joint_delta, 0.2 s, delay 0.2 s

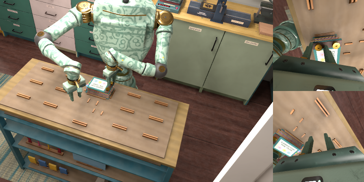R joints 83 41 -81 93 116 -111 42, 511 -218 138, 0 -1 -100, 71 -70 1, 37. L joints 60 5 -79 109 108 -135 -159, 311 -42 83, 0 0 -100, 81 -58 0, 37. Torso joints 359. Base. Camera 1417 66 1166, -70 3 -72, -5 99 10

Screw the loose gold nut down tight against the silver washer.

L528504474497496545678500
